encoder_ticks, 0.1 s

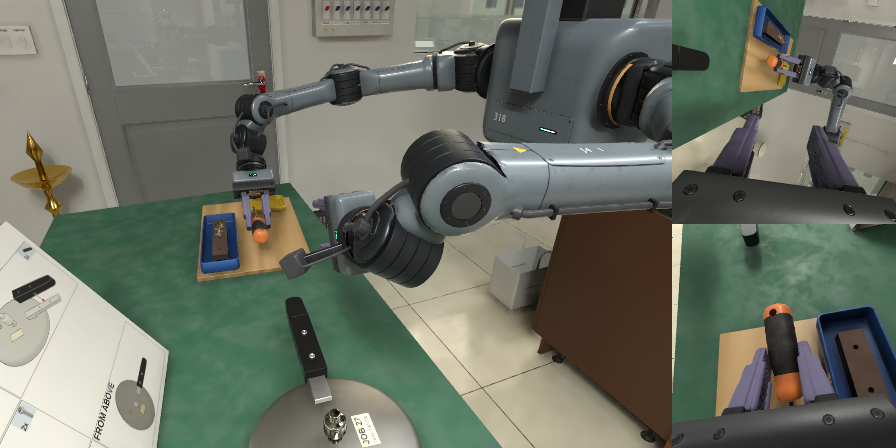R joints 79 37 -83 60 -59 30 -143, 652 -176 82, 13 70 -70, 99 -17 1, 31. L joints 85 40 -80 59 -63 58 -57, 625 163 229, -4 -94 -35, -1 -35 94, 54. Torso joints 392. Base. Camera 827 649 499, -36 -81 -45, -91 41 0
2947,2467,1099,2730,1376,2393,423,31,3013,2501,1136,2718,1337,2711,1401,54,392,0,0,2048

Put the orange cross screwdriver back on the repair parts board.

2947,2468,1096,2727,1376,2392,422,0,3013,2500,1136,2718,1337,2711,1401,54,392,0,0,2048
